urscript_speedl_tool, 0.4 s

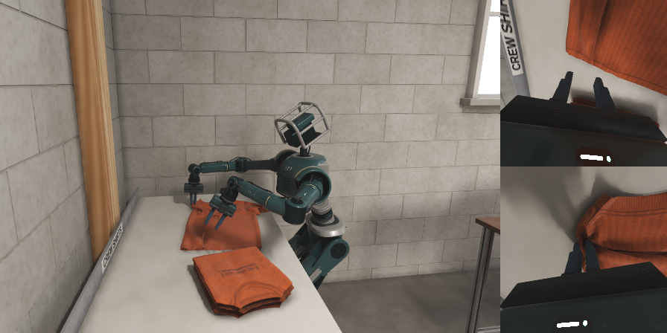R -338 704 2007, -8 100 0, 97 8 22, 9. L -163 602 1447, -51 86 -4, 86 51 6, 40. Base. Camera 1527, 0 23 97, 100 0 0

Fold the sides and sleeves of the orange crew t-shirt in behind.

speedl(in_tool([-0.001, 0.004, 0.000, 0.00, 0.00, 0.00]), a=5) # right
rq_move(235) # right
speedl(in_tool([0.000, 0.000, 0.000, 0.00, 0.00, 0.00]), a=5) # left
rq_move(163) # left
set_base([0.000, 0.000, 0.000])
